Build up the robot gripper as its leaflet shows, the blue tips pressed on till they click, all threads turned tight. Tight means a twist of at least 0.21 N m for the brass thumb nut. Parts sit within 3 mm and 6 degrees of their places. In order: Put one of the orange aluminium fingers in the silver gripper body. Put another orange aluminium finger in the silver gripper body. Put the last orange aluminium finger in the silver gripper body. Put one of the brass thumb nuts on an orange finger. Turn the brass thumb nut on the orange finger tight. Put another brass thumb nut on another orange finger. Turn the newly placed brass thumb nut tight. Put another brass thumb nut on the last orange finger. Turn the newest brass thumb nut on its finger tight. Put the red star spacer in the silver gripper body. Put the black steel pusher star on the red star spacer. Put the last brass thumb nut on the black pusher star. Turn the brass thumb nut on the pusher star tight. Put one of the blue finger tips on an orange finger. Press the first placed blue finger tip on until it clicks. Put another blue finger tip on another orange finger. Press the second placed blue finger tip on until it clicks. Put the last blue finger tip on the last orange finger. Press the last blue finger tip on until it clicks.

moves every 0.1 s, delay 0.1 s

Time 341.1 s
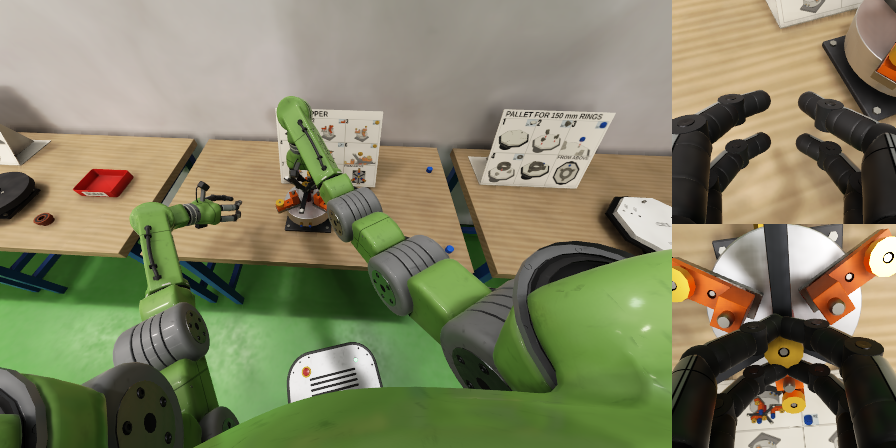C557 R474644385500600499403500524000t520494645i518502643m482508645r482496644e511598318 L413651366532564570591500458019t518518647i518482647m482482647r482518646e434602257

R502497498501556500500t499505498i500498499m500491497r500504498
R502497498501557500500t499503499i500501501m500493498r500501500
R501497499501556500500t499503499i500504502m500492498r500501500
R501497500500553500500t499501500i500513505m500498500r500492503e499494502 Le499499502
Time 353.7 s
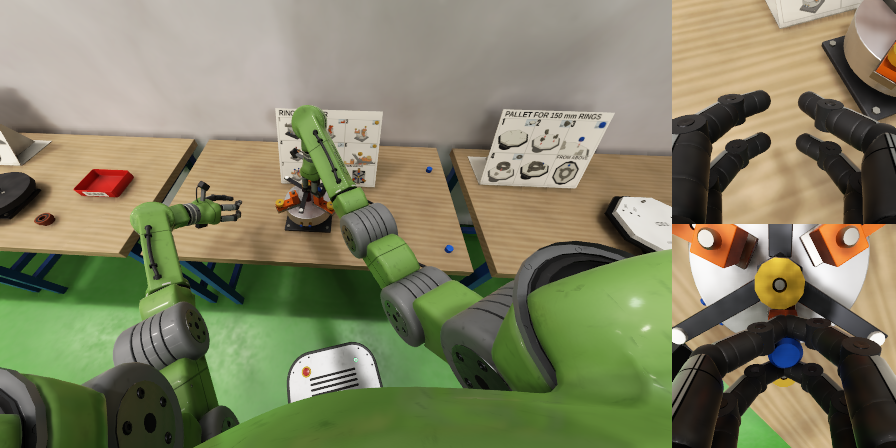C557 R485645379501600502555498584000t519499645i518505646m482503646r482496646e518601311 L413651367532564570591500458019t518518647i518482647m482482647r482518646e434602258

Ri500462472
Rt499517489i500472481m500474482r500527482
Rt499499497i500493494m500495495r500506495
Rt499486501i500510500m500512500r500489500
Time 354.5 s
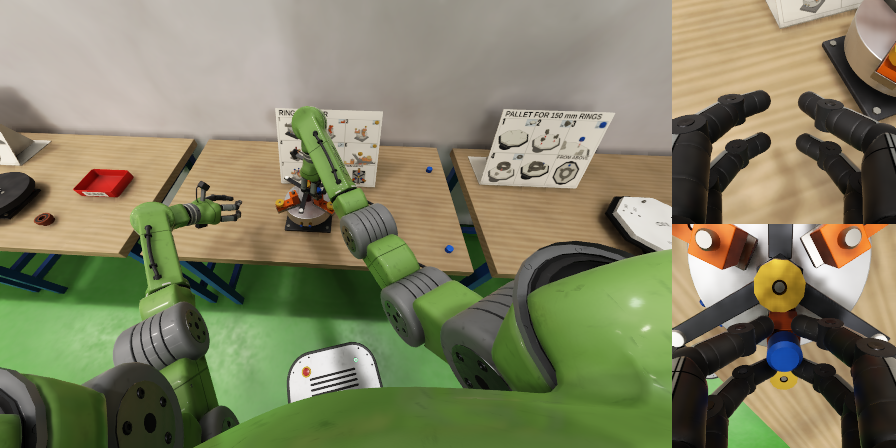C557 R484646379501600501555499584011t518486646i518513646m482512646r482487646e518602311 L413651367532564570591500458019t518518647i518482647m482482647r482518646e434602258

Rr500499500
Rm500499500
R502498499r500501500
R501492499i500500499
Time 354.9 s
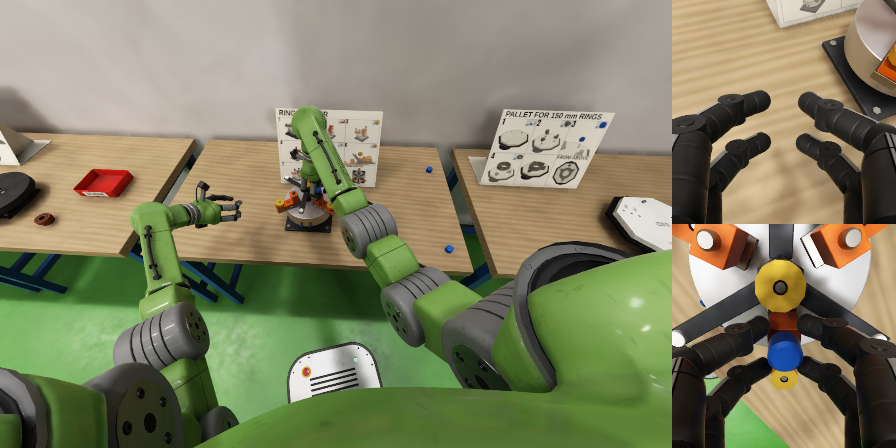C557 R484646379501600501554498584018t518483646i518517647m482517647r482483646e518602311 L413651367532564570591500458019t518518647i518482647m482482647r482518646e434602258

R501485499
R501483499
R502485498499500501500
R501491498
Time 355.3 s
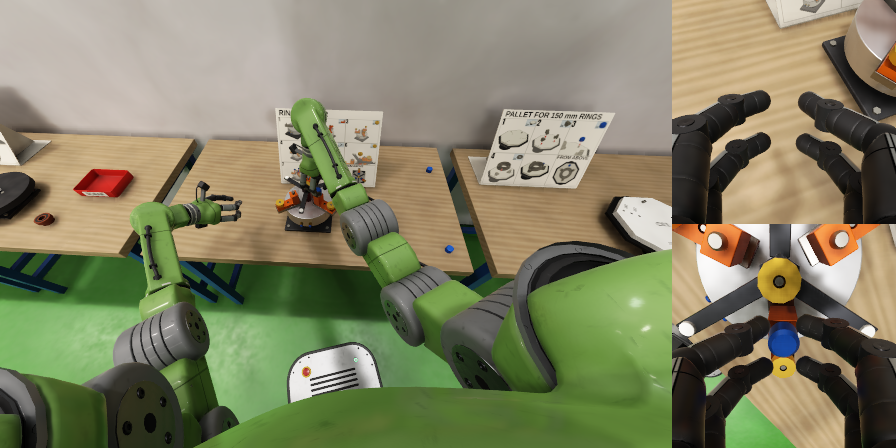C557 R485641379501600501554498584018t518483646i518517646m482517647r482483646e518599311 L413651367532564570591500458019t518518647i518482647m482482647r482518646e434602258

hold
hold
R508499495499500500500t500502500i500498500m500497500r500503500
R515499491t500505500i500496500m500494500r500505500
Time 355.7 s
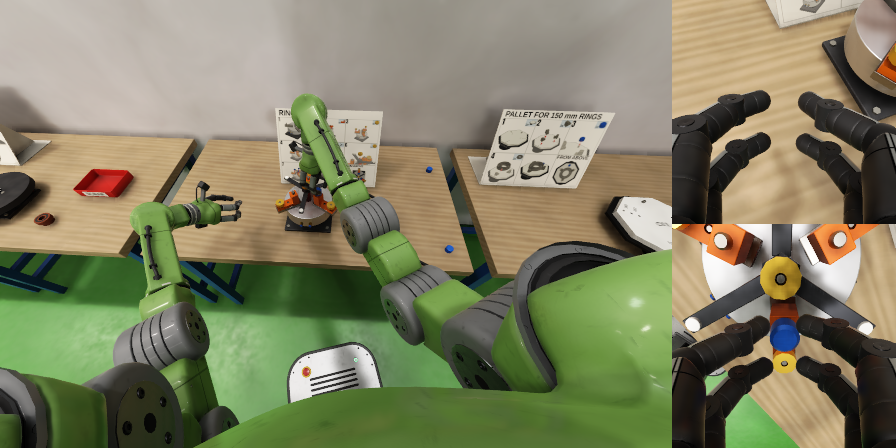C557 R485639379500600500554500584018t518483646i518517646m482517647r482483646e518597311 L413651367532564570591500458019t518518647i518482647m482482647r482518646e434602258

R512499492e506498494
Rt500505500i500496500m500494500r500505500
R502504499t500505500i500496500m500494500r500505500
R501510499t500505500i500496500m500494500r500505500
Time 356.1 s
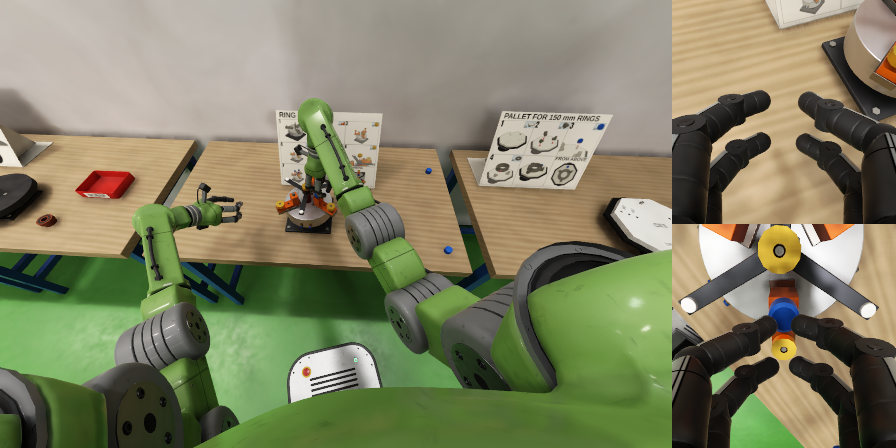C557 R488641377500600500554500584008t518489646i518513646m482510647r482489647e520598309 L413653367532564570591500458019t518518647i518482647m482482647r482518646e434603258

R501510500t500505500i500496500m500494499r500505500
R501512499t500501500i500499500m500498499r500503500
R502512498t501506497i500491497m500491496r500508496
R501509499i500491496
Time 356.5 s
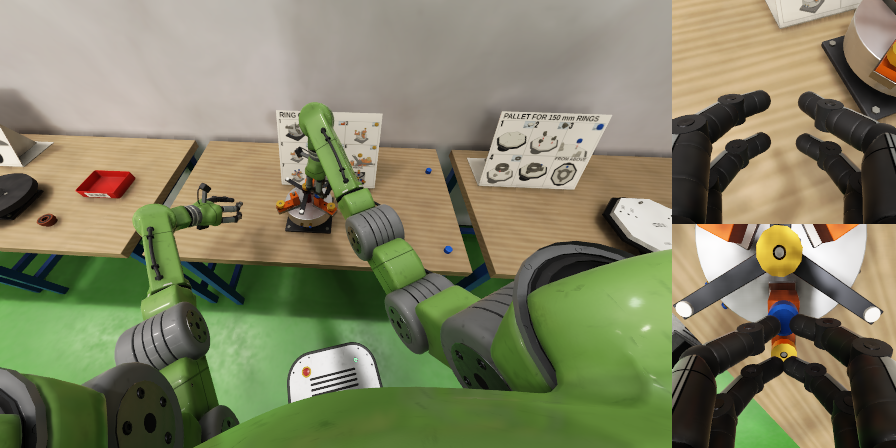C557 R488643377499600500554500584006t518491647i518512647m482506647r482492647e520600310 L413653367532564570591500458019t518518647i518482647m482482647r482518646e434603259

R498500501m500492496
R495495503
R492497505t500503499i500495498m500497498r500503498
R491502505t500499502i500502502m500499501r500502501
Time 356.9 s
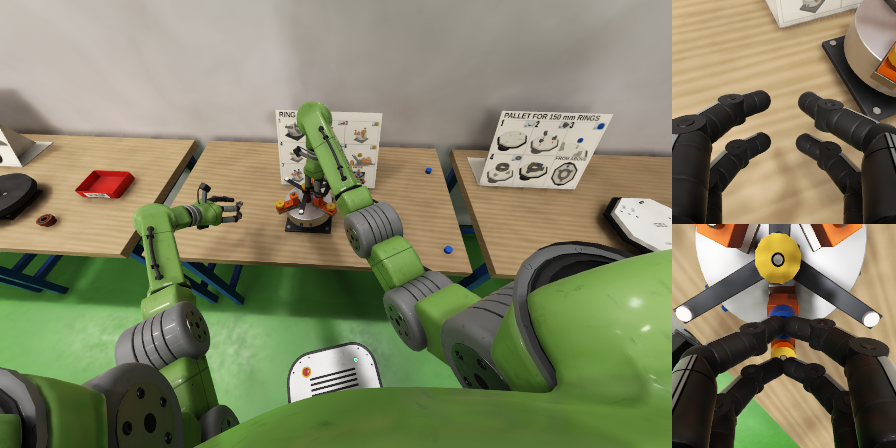C557 R487643378500600500554501584000t519494645i518507645m482505646r482493646e519599310 L413653367532564570591500458019t518518647i518482647m482482647r482518646e433603258

R494509502t500502502i500499502r500503501
R499512499
R501509498i500496500
Rt500507496i500491496m500490495r500511495
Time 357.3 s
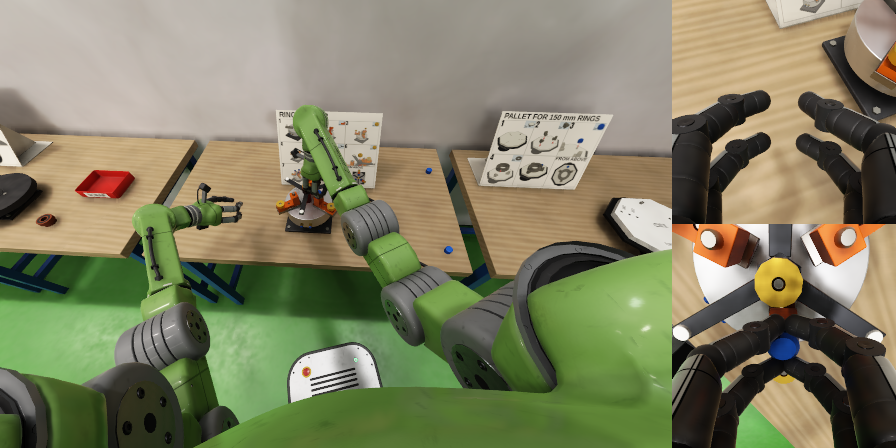C557 R485646379500600499555500584000t519494648i518508647m482507648r482493648e518599312 L413653367532564570591500458019t518518647i518482647m482482647r482518646e434603258

Rt500511494i500485493m500484492r500517492
Rt500518489i500475485m500473484r500527484
Rt499528481i500461472m500460470r500541469
Rt499530479i500459468m500458466r500543465
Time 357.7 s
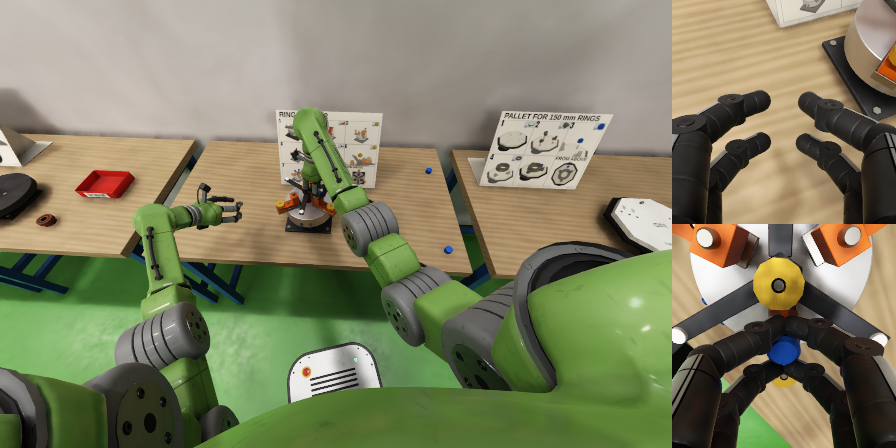C557 R485647379500600499555500584000t519498645i518505645m482505647r482494647e518600311 L413653367532564570591500458019t518518647i518482647m482482647r482518646e434603258

R501497499t499526483i500464474m500461470r500540470
R500496499t500520488i500471482m500468479r500533478
R500496499t500521487i500469480m500467477r500535477
Rt499525484i500465475m500463473r500538472
Rt499525483i500464473m500462471r500540470
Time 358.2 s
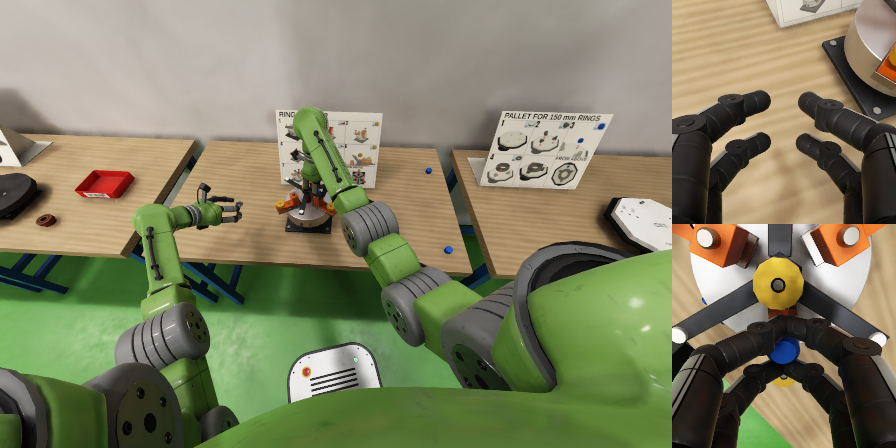C557 R485647379500600499555500584000t519498645i518505646m482504646r482495647e518600311 L413653367532564570591500458019t518518647i518482647m482482647r482518646e434603258

Ri500463472m500461470r500541469
Rr500540469
R500498499t499517489i500472482m500471480r500530480
R500499499t499499497i500493494m500493494r500508493
R500500499t500487501i500508500m500511500r500491499
Rt500487502i500510501m500512501r500489500
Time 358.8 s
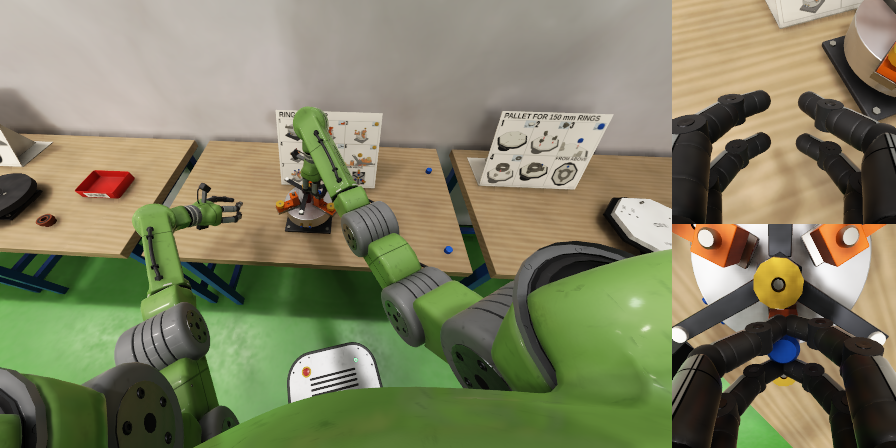C557 R485647379500600500555500584000t519497645i518507646m482504646r482495647e518600311 L413653367532564570591500458019t518518647i518482647m482482647r482518646e434603258

Rt500490502i500510502
R502498498m500506501r500493501
R506490498r500497500
R512484496t500498500i500502500m500502500r500498500
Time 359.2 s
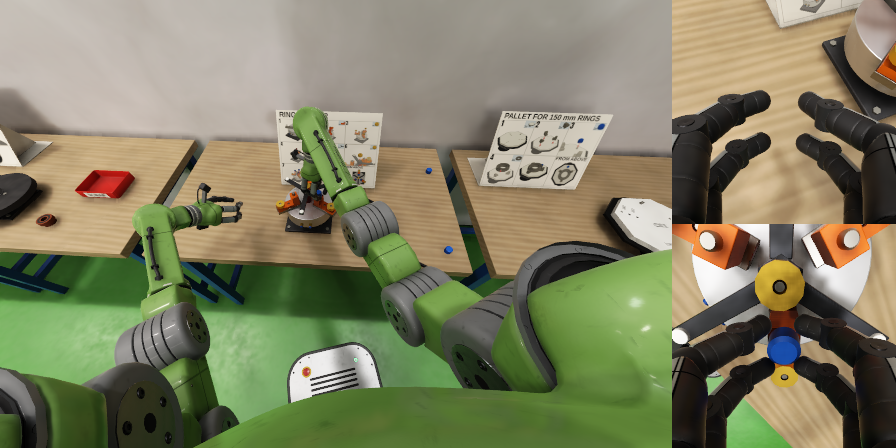C557 R484647379500600500555500584015t519484647i518515646m482515647r482485646e518600311 L413653367532564570591500458019t518518647i518482647m482482647r482518646e434603258

R528492491500501500500t500499500
R544503486500502500500
R551510484499502500500
R552510484499502499500
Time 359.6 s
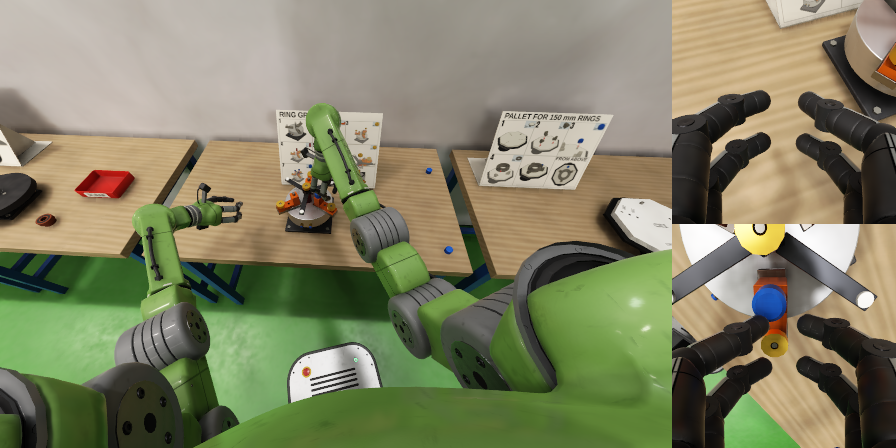C557 R495644376500600500556500583019t519482647i518518647m482518647r482482646e525602306 L413653367532564570591500458019t518518647i518482647m482482647r482518646e434603258

R552511484499502499500
R551511484499502500500
R551511485499502500500
R552511484499503499500
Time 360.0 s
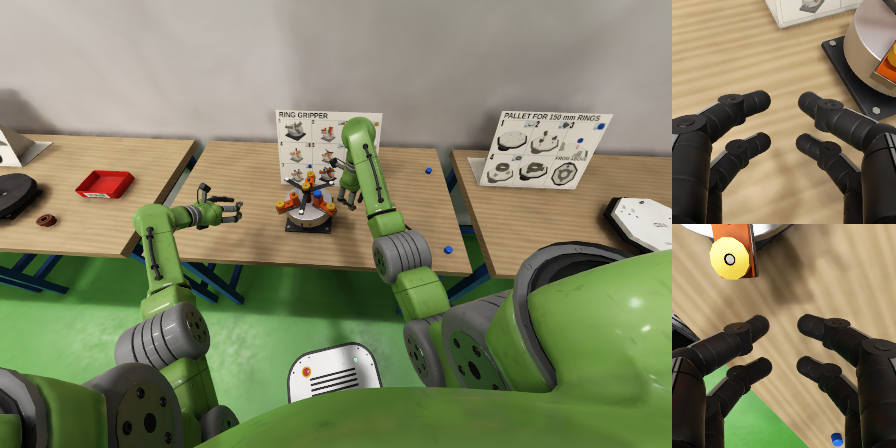C557 R517648370499600500558500581019t519482647i518518647m482518647r482482646e535608298 L413653367532564570591500458019t518518647i518482647m482482647r482518646e433603258

R551511484
R551510484500502499500
R551510484500502499500
R550511484499502499500
